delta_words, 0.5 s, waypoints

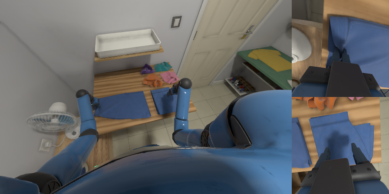R 221 666 469, -9 94 33, 97 0 25, 70. L -430 781 406, 6 99 8, 96 -8 26, 12. Base. Camera 1559, 0 84 55, 100 0 0

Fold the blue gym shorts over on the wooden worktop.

R away 1 tipaway 0 L right 2 down 3 away 1 tipaway 0 close 7 B500500500
